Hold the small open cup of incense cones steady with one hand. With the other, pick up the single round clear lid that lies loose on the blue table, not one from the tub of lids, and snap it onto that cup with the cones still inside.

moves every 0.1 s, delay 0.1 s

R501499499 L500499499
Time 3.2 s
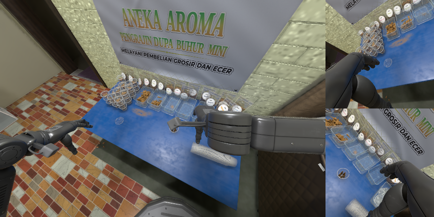C554 R525597299500600500513500599096t515488623i521606624m504606625r487607622l472604602e601554264 L403607294500600500487500401096t515512623i521394624m504394625r487393622l472396602e380598205

Lm500502500
L501498499i498500500m500519499r500511501l500502501
Li496500500m500544485r500542494l502524507
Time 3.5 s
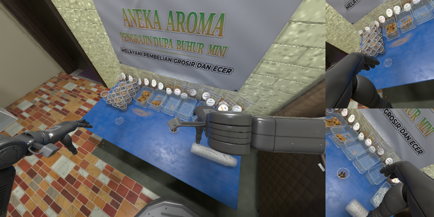C554 R525597299500600500513500599096t515488623i521606624m504606625r487607622l472604602e601554263 L403608293500600500487500401096t515512623i521394624m504395625r487393622l472396602e380598205

Li495500500m501555462r502564467l506554496
Lm502542456r503552448l507562468
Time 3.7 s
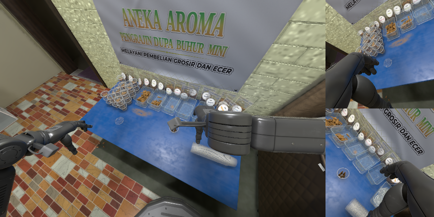C554 R525597299500600500513500599096t515488623i521606624m504606625r487607622l472604602e601554263 L404607293500600500487500401086t515512623i518395624m504427618r487421620l473410608e380598205

Li498500500m502519468r502525456l504538454
Ll502512462
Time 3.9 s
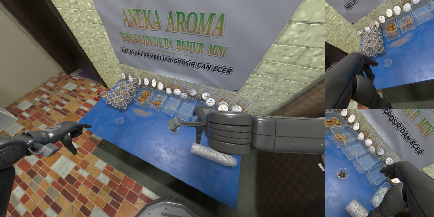C554 R525597299500600500513500599096t515488623i521606624m504606625r487607622l472604602e601554263 L404607293500600500487500401072t515512623i516396624m505454586r490460582l478458587e380598205

Lm501501494r500500495l500500484
Lm500500495r500499495l501500495
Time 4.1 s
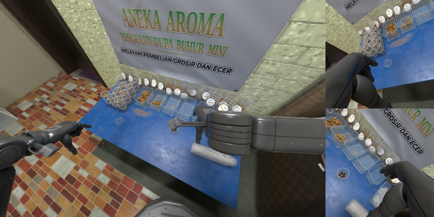C554 R525597299500600500513500599096t515488623i521606624m504606625r487607622l472604602e601554263 L404607293500600500487500401071t515512623i516395624m506457578r490461571l478461563e380598205

hold
Ri501500500r500489501l500498501
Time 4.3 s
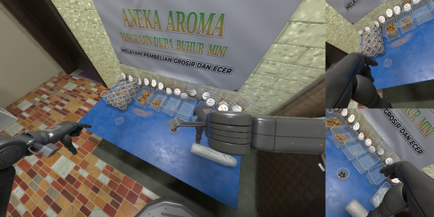C554 R525597299500600500513500599096t515488623i521606624m504606625r487607622l472604602e601554263 L404607293500600500487500401072t515512623i516395624m506457575r490460568l479461561e380598205

Ri502500500m501500500r500458494l502476507 Ll500500499
Rm502500500r502436467l506446496
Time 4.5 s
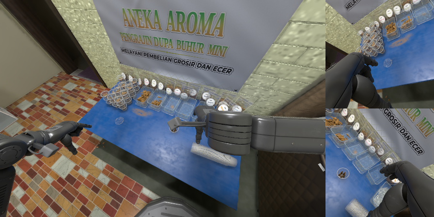C554 R525597299500600500513500599096t515488623i522605624m504606625r487600622l472603603e601554263 L404607293500600500487500401072t515512623i516395624m506457574r490460567l479461560e380598205

Rm502500500r503448447l507438468
Ri501500500r502475456l504462454
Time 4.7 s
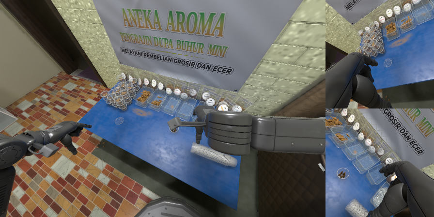C554 R525597299500600500513500599096t515488623i523605624m505606625r488551604l476564606e601554263 L404607293500600500487500401072t515512623i516395624m506457574r490460566l479461560e380598205

Rl502488462
Rl500500484
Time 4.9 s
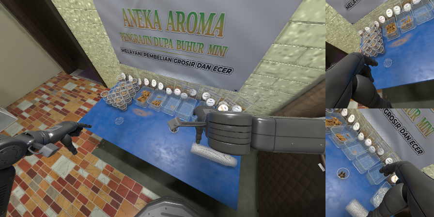C554 R525597299500600500513500599096t515488623i523605624m506606625r490539572l478538570e601554263 L404607293500600500487500401072t515512623i516395624m506457574r490460566l479461560e380598205

Ri500498501r500501495l501500494
R500504502501500502500t500505501i500492501m500495500 L500504505501498499500t500494501i500505501
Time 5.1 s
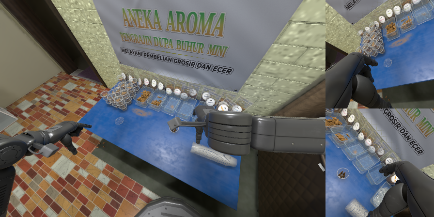C554 R525597299500600500513500599096t515488623i524605624m506606625r490539570l478539561e601554263 L404607293500600500487500401072t515512623i516395624m506457574r490460566l479461560e380598205

R499512507501501505500 L498513514501496498500t500489501i500511501
R499523512501501508500t500504501m500495500 L497521524501493496500t500490502i500509502r500500499
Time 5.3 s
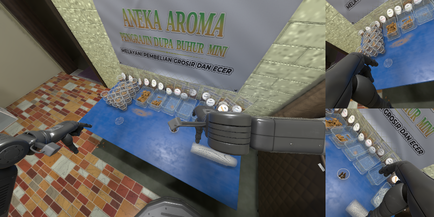C554 R525599300498600500513500599096t515490624i524600626m506604625r490540567l479539560e601554263 L404609295501600500489501401067t515509624i516398625m506457574r490460566l479461560e380598205

R500529516502502511500t500506501i500498500m500495500 L497526532502490494500t500476502i500523502m500500498r500500497l500499498
R501533519503502512500t500505500m500495500 L496530538502488493500t500498500i500502500m500500501r501500500l501500500
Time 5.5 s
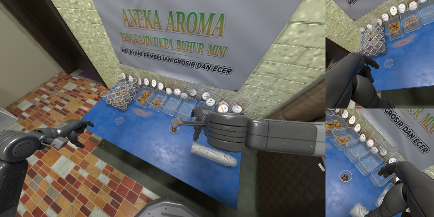C554 R525604303492600501514500599091t515493624i524597625m506601625r490540567l479539559e602558262 L403614301504600501494501400056t515502625i516405626m506457574r490460566l479461560e381599207

R501535520503502513500t500507501i500497500m500498500 L496531541502487492500t500486500i500515500m500500499r500500499l500500499
R501536521503502514500t500517502i500491501m500493501r500500497l500501498 L495530542503487493500t500508499i500492499m500500501r500500501l500500501
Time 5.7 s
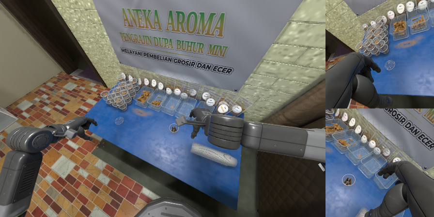C554 R524611307484599503516500599085t515497625i524596626m506598625r490540566l479539559e604563258 L402621309510600502503502400044t515494626i515413627m506457574r490460565l479461559e384602211

R501537521503502514500t500499500i500501500m500499500r500501500l500500501 L495531542503487493500t500507499i500493499
R501536521504502514500t500496499l500500501 L496531542503487493500
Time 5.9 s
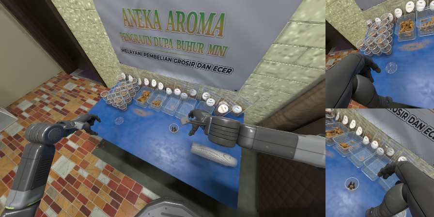C554 R524619312474596505517500598073t515505626i524591626m506595626r490540565l479539558e606568255 L401628318515599505513503401043t515494625i515413626m506457574r490460565l478461559e387605216

R501536521504502514500i500505499r500500501 L496531543503487492500
R501537521503503514500 L496532541503487493500
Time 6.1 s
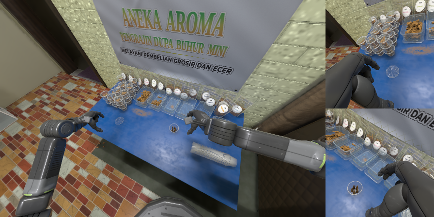C554 R524627316465593508519499598081t515499625i524596626m506596625r490541566l479539560e607573252 L400635327520598508522503402053t515500625i515407626m506457574r490460566l478461559e391608222

R499537520503503514500 L496534540503487493500
R497538519503502514500 L496537539502487493500
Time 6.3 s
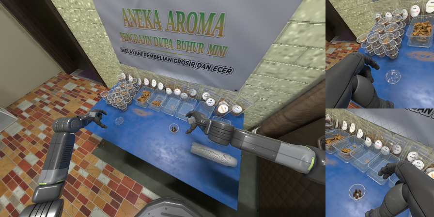C554 R523635321456589510521500598083t515498624i524596625m506596625r490540566l479539560e606578249 L400641336524596511531503405054t515501625i515406625m506457574r490460566l478461559e396610228

R496538518504502514500 L496538537502486492500
R493538516503502513500e480534489 L496539532503487493500
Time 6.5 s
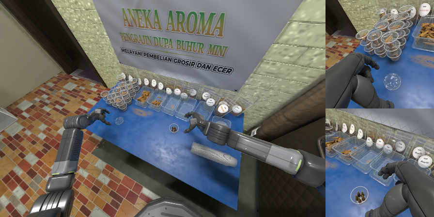C554 R522643325448584512522500598084t515498624i524596625m506596625r490540566l479539560e604583248 L399649344528595514539502408054t515501624i515406625m506457574r490460566l478461559e401612235

R491535512503502512500e474542483 L497540526503488494500
R490530508503502511500e473541481 L498536519502489495500
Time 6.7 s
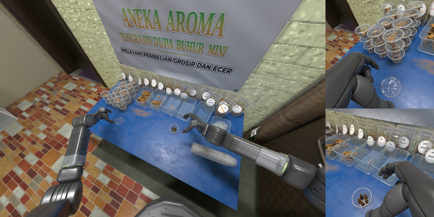C554 R521651328440579514523500597084t515498624i524596625m506596625r490540566l479539560e600590245 L398658351532593519547502412054t515501624i515406625m506457574r490460566l478461559e406612241

R492524505502502509500e476532485 L499530512502491496500
R494515503502502506500 L500519507502494497500
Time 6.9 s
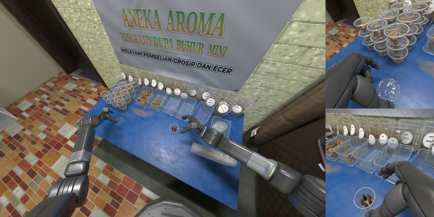C554 R518657329435574516524500597084t515498624i524596625m506596625r490540566l479539560e595598241 L398665355534592522554500416054t515501624i515406625m506457574r490460566l478461559e410612246

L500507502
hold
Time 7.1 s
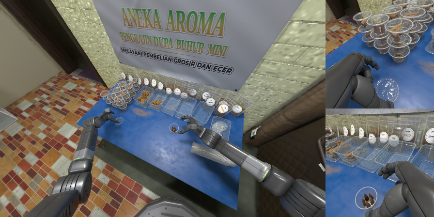C554 R517659330433572517525500597084t515498624i524596625m506596625r490540566l479539560e592602239 L398669356535591524557500417054t515501624i515406625m506457574r490460566l478461559e412612248

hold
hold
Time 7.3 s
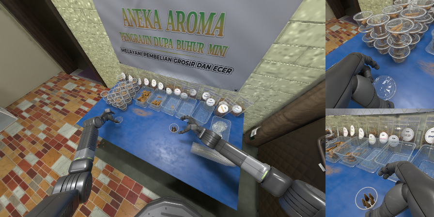C554 R517659330433572518525500597084t515498624i524596625m506596625r490540566l479539560e591603239 L398669356535591524557500418054t515501624i515406625m506457574r490460566l478461559e412612248

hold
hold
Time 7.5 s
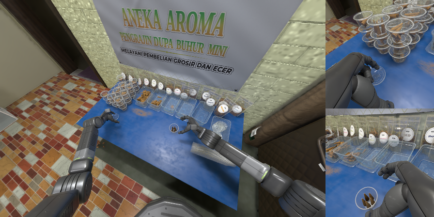C554 R517659330433572518525500597084t515498624i524596625m506596625r490540566l479539560e591603239 L398669356535591524557500418054t515501624i515406625m506457574r490460566l478461559e412612248

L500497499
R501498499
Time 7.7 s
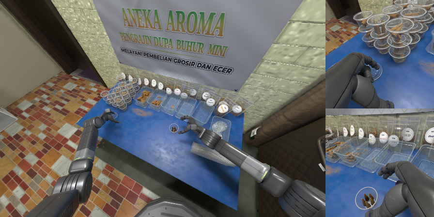C554 R517659330433572518525500597084t515498624i524596625m506596625r490540566l479539560e591603239 L398669356535591524557500418054t515501624i515406625m506457574r490460566l478461559e412612248

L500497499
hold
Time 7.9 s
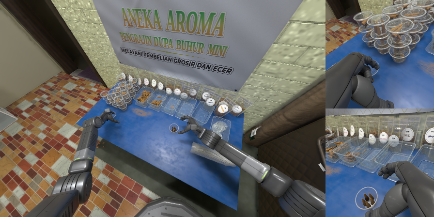C554 R517659330433572518525500597084t515498624i524596625m506596625r490540566l479539560e591603239 L398669356535591524557500418054t515501624i515406625m506457574r490460566l478461559e412612248

R500498500 L500498499
hold
L499499500
R500499499 L495501501499498499500
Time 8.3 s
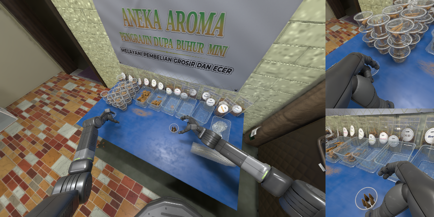C554 R517659330433572518525500597084t515498624i524596625m506596625r490540566l479539560e591603239 L398669356535591524557500418054t515501624i515406625m506457574r490460566l478461559e412612248

L490505503498496499500
L483509506498494498500
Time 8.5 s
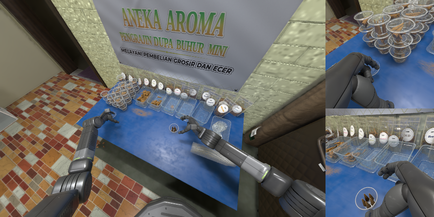C554 R517659330433572518525500597084t515498624i524596625m506596625r490540566l479539560e591603239 L397669356535591524558500418054t515501624i515406625m506457574r490460566l478461559e412611249

L480511507498493498500
L485511505498494499500
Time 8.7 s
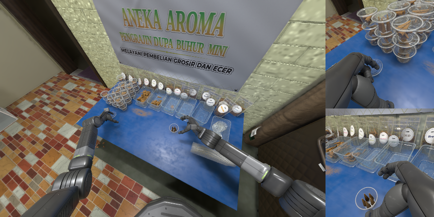C554 R517659330433572518525500597084t515498624i524596625m506596625r490540566l479539560e591603239 L393672357535591524561497421054t515501624i515406625m506457574r490460566l478461559e412610252

L492509502498495499500
L497508500
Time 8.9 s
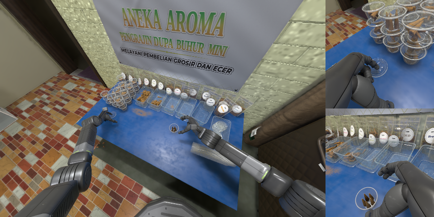C554 R517659330433572518525500597084t515498624i524596625m506596625r490540566l479539560e591603238 L390674358535590524564495423054t515501624i515406625m506457574r490460566l478461559e412607256

L499507499
L501506499
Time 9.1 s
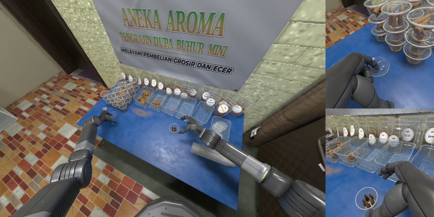C554 R517659330433572518525500597084t515498624i524596625m506596625r490540566l479539560e591603238 L389676359535590524566494425054t515501624i515406625m506457574r490460566l478461559e412605258

L501503499
L501502499
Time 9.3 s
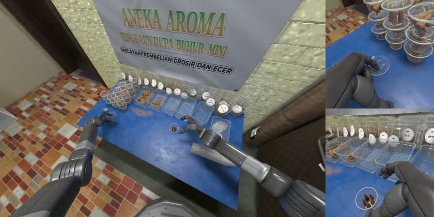C554 R517659330433572518525500597084t515498624i524596625m506596625r490540566l479539560e591603238 L389678359535590524566494425054t515501624i516406625m506457574r490460566l478461559e412605259

Li499500500
hold
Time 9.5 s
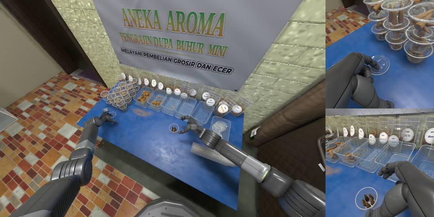C554 R517659330433572518525500597084t515498624i524596625m506596625r490540566l479539560e591603239 L389678359535590525566495425054t515501624i516405625m506457574r490460566l478461559e412605260

hold
Li498501500
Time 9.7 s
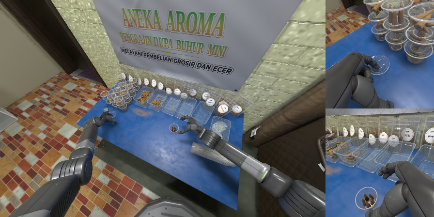C554 R517659330433572518525500597084t515498624i524596625m506596625r490540566l479539560e591603239 L389678359535590525566495425055t515501624i516405625m506457574r490460566l478461559e412604260

hold
hold
